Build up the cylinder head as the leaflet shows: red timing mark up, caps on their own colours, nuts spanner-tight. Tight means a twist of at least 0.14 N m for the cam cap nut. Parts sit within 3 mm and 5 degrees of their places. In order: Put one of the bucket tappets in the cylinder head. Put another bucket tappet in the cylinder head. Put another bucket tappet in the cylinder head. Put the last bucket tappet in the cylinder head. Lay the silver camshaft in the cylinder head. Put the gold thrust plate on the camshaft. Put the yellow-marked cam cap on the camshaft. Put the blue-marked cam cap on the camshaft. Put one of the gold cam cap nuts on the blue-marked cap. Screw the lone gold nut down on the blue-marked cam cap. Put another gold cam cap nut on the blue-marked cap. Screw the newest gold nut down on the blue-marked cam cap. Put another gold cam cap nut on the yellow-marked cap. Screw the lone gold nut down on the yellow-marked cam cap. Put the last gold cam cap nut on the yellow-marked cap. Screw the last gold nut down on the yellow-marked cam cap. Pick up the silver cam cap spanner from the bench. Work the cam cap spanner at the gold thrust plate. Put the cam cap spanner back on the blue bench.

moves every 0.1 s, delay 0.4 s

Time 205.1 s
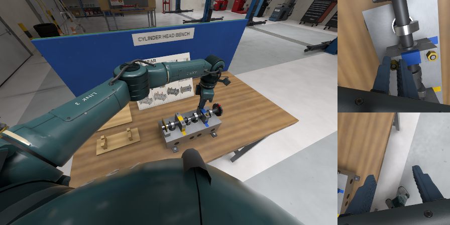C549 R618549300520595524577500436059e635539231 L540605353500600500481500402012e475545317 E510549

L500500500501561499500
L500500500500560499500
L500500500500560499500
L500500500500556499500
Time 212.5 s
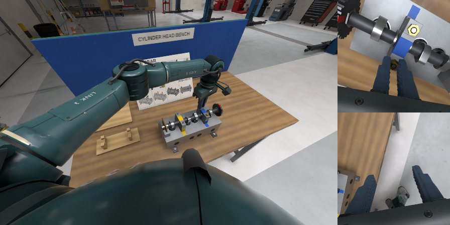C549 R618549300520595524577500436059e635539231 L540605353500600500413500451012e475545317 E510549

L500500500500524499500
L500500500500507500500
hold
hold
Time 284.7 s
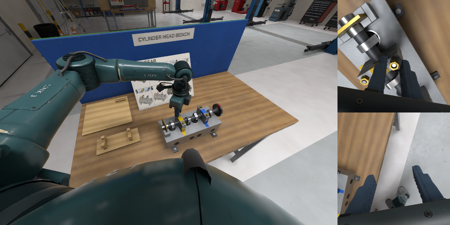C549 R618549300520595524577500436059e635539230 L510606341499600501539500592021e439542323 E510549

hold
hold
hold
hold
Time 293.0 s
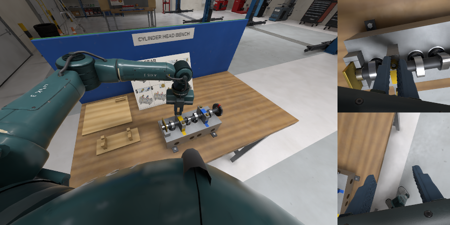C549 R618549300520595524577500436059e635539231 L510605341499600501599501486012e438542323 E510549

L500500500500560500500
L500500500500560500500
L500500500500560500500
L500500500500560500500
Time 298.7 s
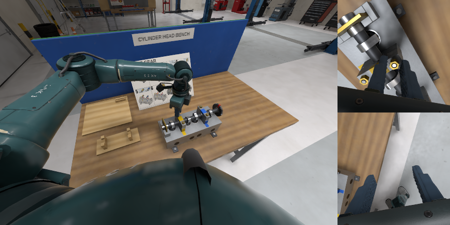C549 R618549300520595524577500436059e635539231 L510606341499600501539499592018e439542323 E510549

L500500500500546500500
L500500500500558500500
L500500500500561500500
L500500500500560501500e500497500
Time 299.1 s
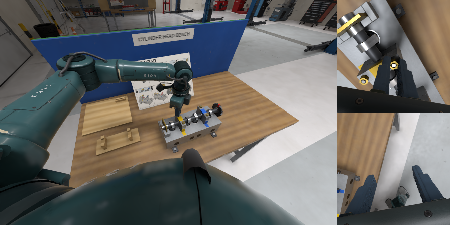C549 R618549300520595524577500436059e635539230 L510606341499600501540499591012e438542323 E510549

L500500500500561501500
L500500500500560500500
L500500500500561500500
L500500500500561500500
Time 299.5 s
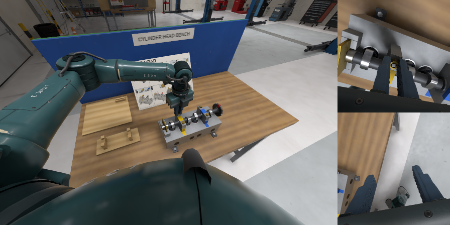C549 R618549300520595524577500436059e635539231 L510606341499600501592500540012e438542323 E510549

L500500500500561501500
L500500500500560501500
L501500500500560500500e500497500
L501500500500560500500
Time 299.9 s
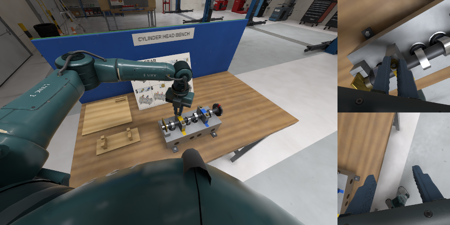C549 R618549300520595524577500436059e635539231 L510605341500600501589501455012e438541323 E510549

L501500500500561500500
L501500500500561500500
L501500500500560500500
L501500499500561501500
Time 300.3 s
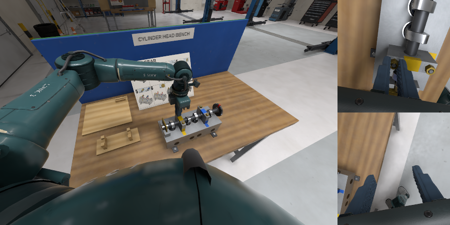C549 R618549300520595524577500436059e635539231 L510606341500600501523501403012e438541323 E510549

L501500499500561501500
L500500499500560500500
L500500499500560500500
L500500499500561500500
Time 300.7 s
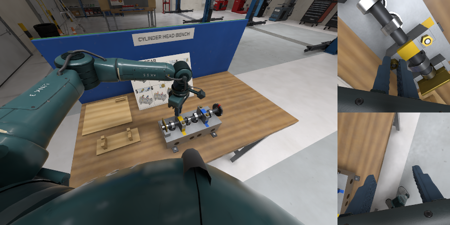C549 R618549300520595524577500436059e636539230 L510606341500600501440501420012e438541323 E510549

L500500499500561501500
L500500499500560501500
L500500499500556501500e501497500
L500500499499537501500
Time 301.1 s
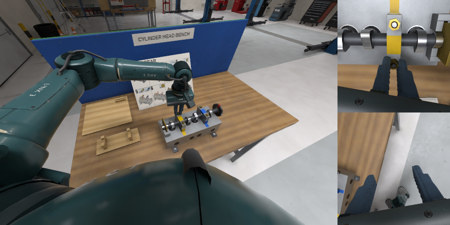C549 R618549300520595524577500436059e635539230 L510606341500600501400500494012e438541323 E510549

hold
hold
L500500499500500500500
hold
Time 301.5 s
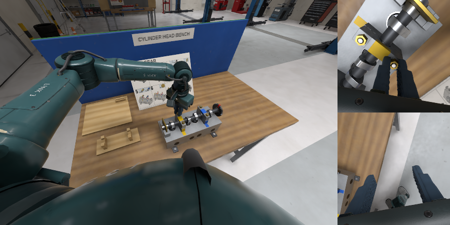C549 R618549300520595524577500436059e635539230 L510606341500600501430499571012e438541323 E510549

hold
L500500499500500500510
L500500499500500500509
hold
hold
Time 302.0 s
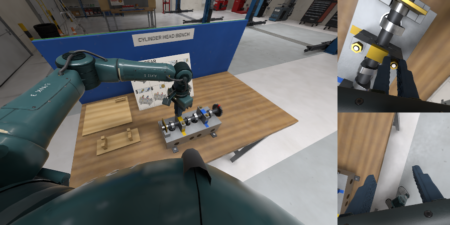C549 R618550300520595524577500436059e635539230 L510607341499600501440499580012e439541323 E510549

L499499501
L496489499500498500500
L491480496500494500500
L484482493500482500500
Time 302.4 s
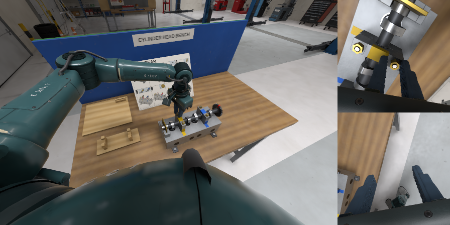C549 R618550300520595524577500436059e635539230 L510607341499600501440499580021e439541323 E510549

L478490491500470500500
L476496490499463500500
L477497491499463500500
L479499492499462501500e480494495
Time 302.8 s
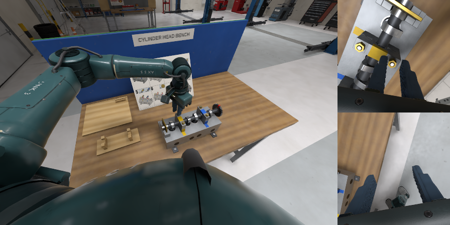C549 R618550300520595524577500436059e635539230 L507601340499600501435499576021e437539323 E510549

L480499492500462501500e482495495
L481500492500463500500e480498494
L482500492500463500500
L482501493499463500500
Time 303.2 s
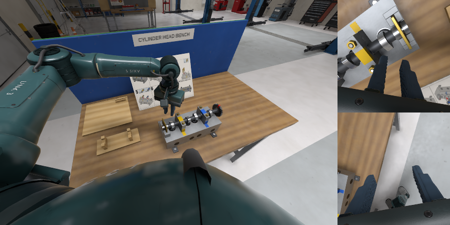C549 R618550300520595524577500436059e636539230 L498599335499600500406499534021e427537321 E510549

L483500493499462500500
L484500493500463500500
L484500493500463501507
L484500493500462501500
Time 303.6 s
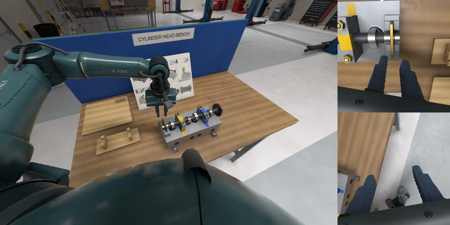C549 R618549300520595524577500437059e636539231 L490599332499600500402499480021e419535318 E510549

L484500493500462500500
L484500494500462500500e483496491
L484500494499463500500
L485499494499463500500
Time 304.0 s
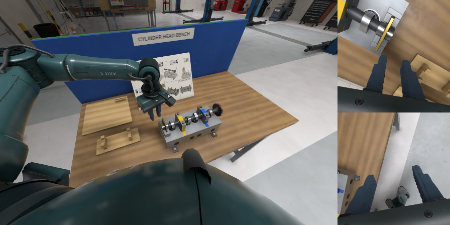C549 R618549300520595524577500436059e635539231 L483599329499600500426499432028e412536315 E510549

L485500494500463500500
L485500493500463501500
L484500493500462501500
L485500494500463500500
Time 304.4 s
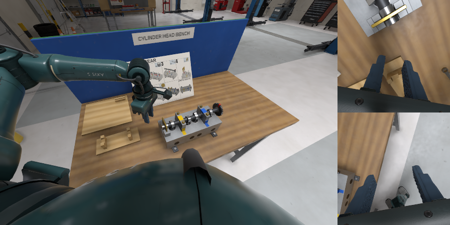C549 R618548300520595524577500436059e635539231 L477598326500600499473499404028e405534312 E510549

L485500494500463500500
L485500493500462500500e487498489
L485501493500462500500
L485502494500463500500
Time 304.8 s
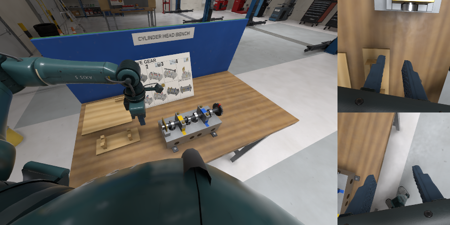C549 R618548300520595524577500436059e635539231 L470598323500600500526500404028e399535308 E510549

L484503494499463501500
L484502493499463501500
L485503493500463500500
L485504493500462500500
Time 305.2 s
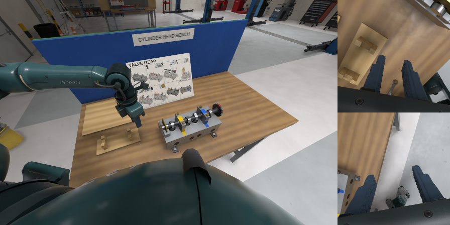C549 R618549300520595524577500436059e635539230 L464599320501600500573500431028e393536303 E510549

L485505494500462500500
L485506493500463501500e489500486
L485507493500463501500e490501486
L485508494500462500500e489503486
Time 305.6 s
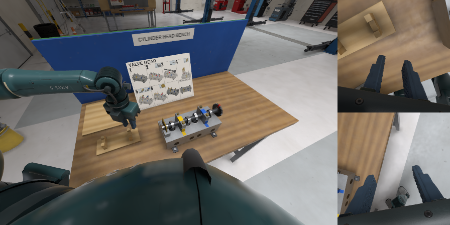C549 R618549300520595524577500436059e635539230 L458600317501600500598499478028e387537297 E510549

L485510494499462500500e490504485
L486511494499463500500e491503486
L487513493500463501500e492505487
L487514493500463501500e492504487
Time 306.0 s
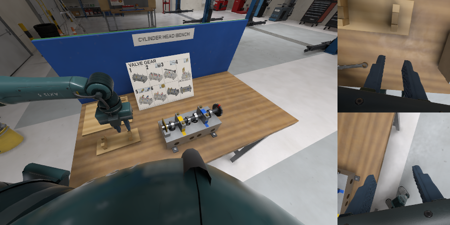C549 R618549300520595524577500436059e635538230 L452603314500600501595500532028e382538291 E510549

L487515494500463500500
L488517495500463500500
L488519494500462500500
L488519494500462500500
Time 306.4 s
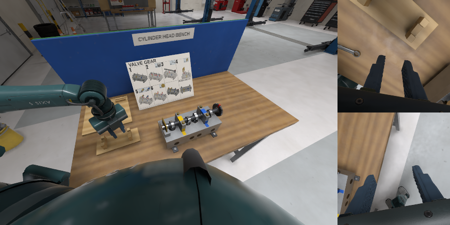C549 R618549300520595524577500436059e635539231 L446608312500600500564500576028e378539285 E510549

L488518494500465500500
L491514496500476500500
L495508498500487501500
L497504499500493500500
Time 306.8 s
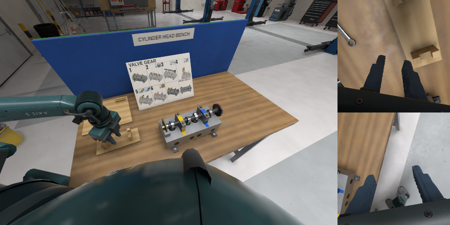C549 R618549300520595524577500436059e635539230 L441615309500600500515500599028e375542279 E510549

L498504499500495500500
L497504499500495500500
L498504499500495500500
L499504499500495500500
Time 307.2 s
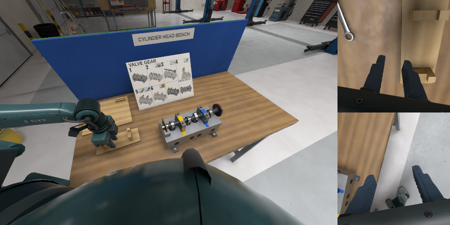C549 R618549300520595524577500436059e635539230 L438620308500600500484500599028e374543276 E510549

L500505498499495500500e499510496
L499504499500494500500e498515492
L497504498500494500500e497513490
Le498506494
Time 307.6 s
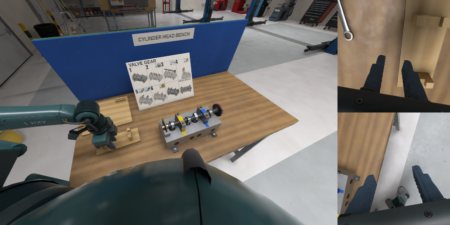C549 R618549300520595524577500436059e635539230 L437622307500600500477500597028e373543275 E510549

L499501500
hold
hold
R500499500 L500499500
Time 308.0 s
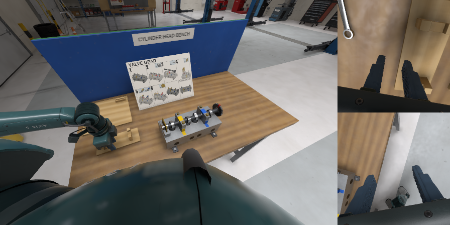C549 R618549300520595524577500436059e636538230 L436623307500600500469500595028e373548273 E510549

R500497500 L500497500
R500495500e500497502 L500495500e500495500
hold
hold
hold
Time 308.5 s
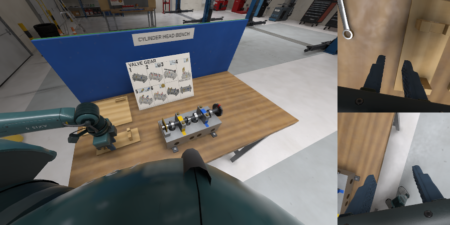C549 R618549300520595524577500436059e635538230 L436623307500600500469500595028e373548272 E510549

hold
L500499500
B500498502
B501493507
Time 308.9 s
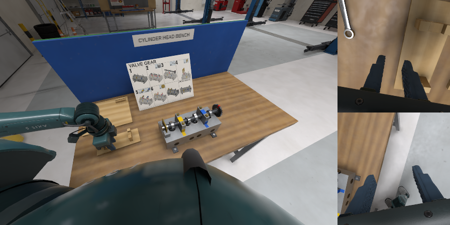C549 R618549300520595524577500436059e635539231 L436623307500600500469500595028e373548272 E510549

B502486513
B503480518
B503475523
B504471527
B505468531
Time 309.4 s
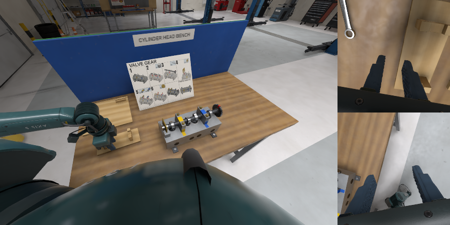C549 R618549300520595524577500436059e636539231 L436623307500600500469500595028e373548272 E510549

B506466533
B506464535
B505463535
B505464534
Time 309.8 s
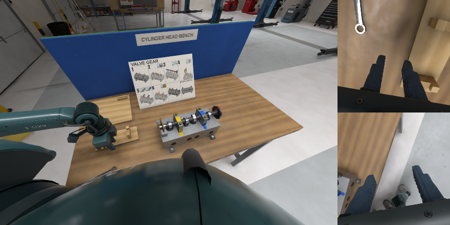C549 R618549300520595524577500436059e636539231 L436623307500600500469500595028e373548272 E510549

B505466532
B505469530
B504473526
B503477521
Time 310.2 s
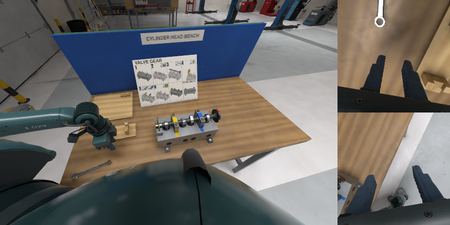C549 R618549300520595524577500436059e636539231 L436623307500600500469500595028e373548272 E510549

B503482516
B502488511
B501495506
hold
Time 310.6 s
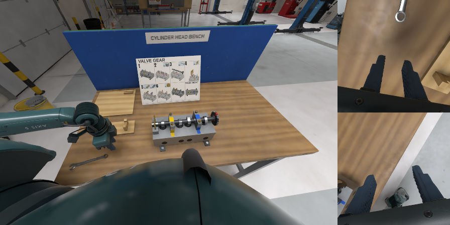C549 R618549300520595524577500436059e635539231 L436623307500600500469500595028e372548272 E510549

hold
hold
hold
hold
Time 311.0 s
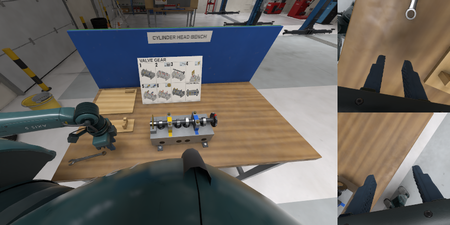C549 R618549300520595524577500436059e635538230 L436623307500600500469500595028e372548272 E510549

hold
L490501498
L478502496
L465506494
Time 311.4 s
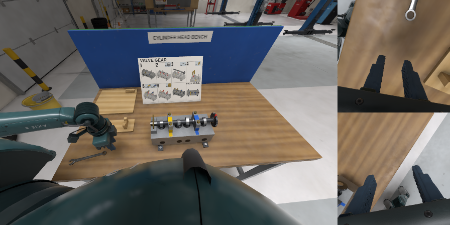C549 R618549300520595524577500436059e635539231 L436623307500600500469500595028e373548272 E510549

L457511492
L453514491
L452515491
L451515491
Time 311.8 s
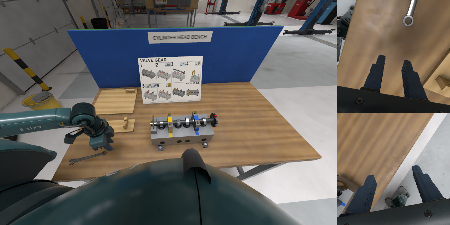C549 R618549300520595524577500436059e635539230 L432623306500600500469500595028e371545268 E510549

L452516491
L457515492
L465515494
L476515496
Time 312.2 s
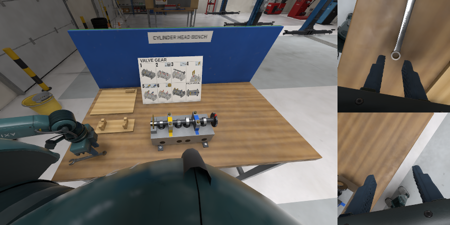C549 R618549300520595524577500436059e635539231 L413629302500600500469500595028e368536256 E510549

L487515497
L495510499
L498504500
hold
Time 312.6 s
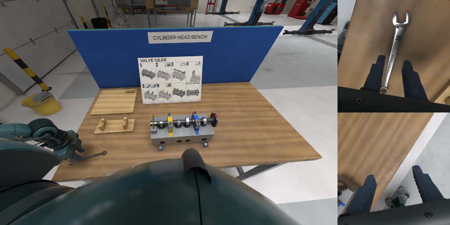C549 R618549300520595524577500436059e635538231 L395635299500600500469500595028e368530251 E510549

hold
hold
L502502499
L503504499500501500500
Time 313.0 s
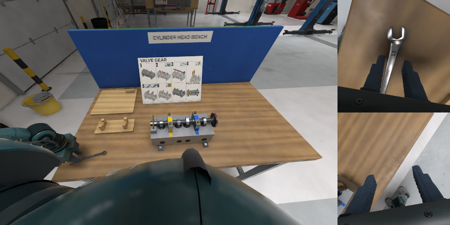C549 R618549300520595524577500436059e635539231 L392639298500600500469500595028e368531252 E510549

L503506499
L501506499
L500506499
L500506499
L500506500
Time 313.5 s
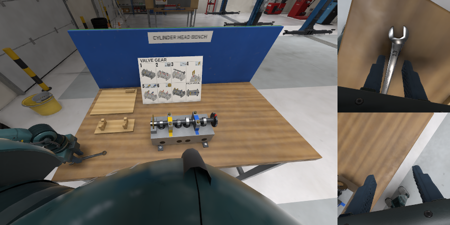C549 R618549300520595524577500436059e635539231 L392640298500600500470500595028e368531252 E510549

L500506500
L500506500
L500500500
hold
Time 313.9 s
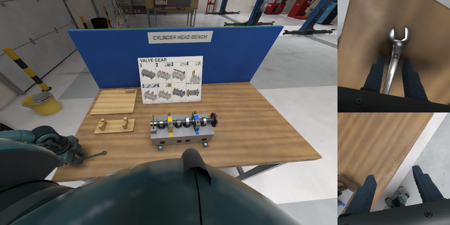C549 R618549300520595524577500436059e635539231 L392643297500600500470500595028e368533253 E510549

hold
hold
hold
hold
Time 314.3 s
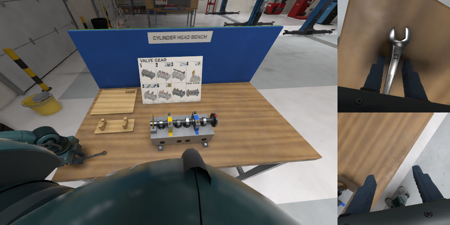C549 R618549300520595524577500436059e635538230 L392643297500600500470500595028e368533254 E510549

L500500500500500500472
hold
hold
hold
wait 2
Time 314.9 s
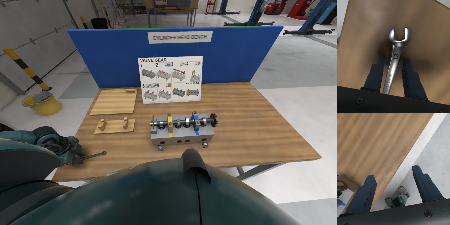C549 R618549300520595524577500436059e635539231 L392643298500600500470500595025e368533254 E510549

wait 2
L502486501
L505471502500502500500
L514459505500511499500
L523454508500521499500
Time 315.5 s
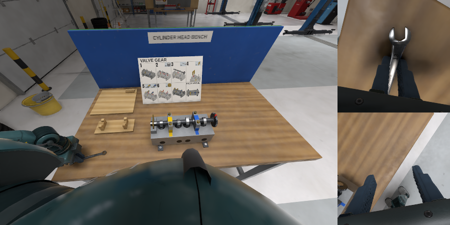C549 R618549300520595524577500436059e635539231 L392643298500600500470500595014e368533254 E510549

L528452511501529499500
L530453512500533499500
L532455512500535498500
L534459512500536498500
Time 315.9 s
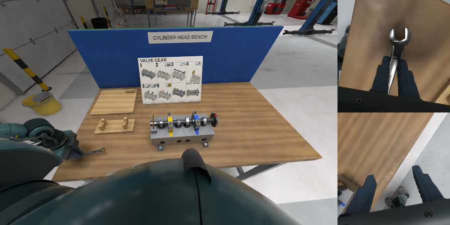C549 R618549300520595524577500436059e635539231 L396631299500600500480500598014e368529250 E510549

L537466513500537498500
L540472514499538498500
L542480515499538498500
L543487515499537498500
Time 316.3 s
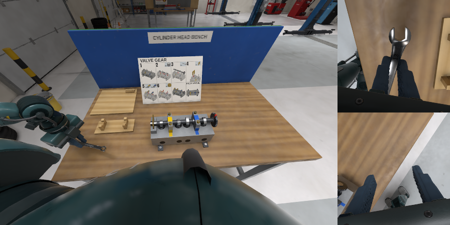C549 R618549300520595524577500436059e635539231 L409611304502600500528499596014e368527248 E510549

L544494515499537498500
L543498515499537498500
L543499515499537499500e525529550
L542499515499537499500
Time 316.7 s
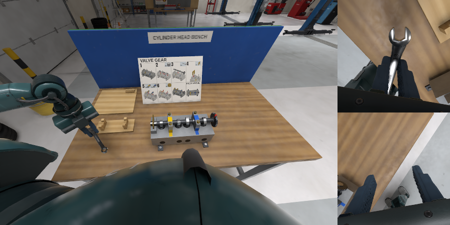C549 R618549300520595524577500436059e635539231 L425601310503600498574499567014e369535258 E510549

L542499515499538499500
L542500514499538499500
L542500515499537499500
L542499515499537499500e539504537
